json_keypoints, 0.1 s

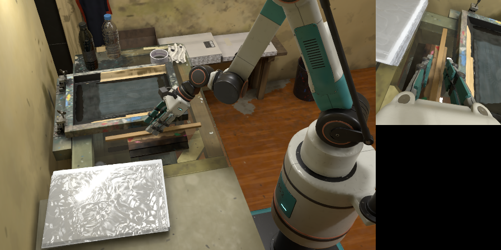R 541 -286 72, 69 0 -73, 0 -100 0, 37. Camera 616 610 960, -15 -69 -71, -98 22 0
{"arm": {"points": [459.1, -285.8, 159.5, 541.2, -257.1, 72.1, 541.4, -314.0, 72.1]}}

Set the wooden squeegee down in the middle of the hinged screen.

{"arm": {"points": [460.8, -288.8, 156.3, 543.7, -260.2, 69.5, 543.8, -317.0, 69.6]}}
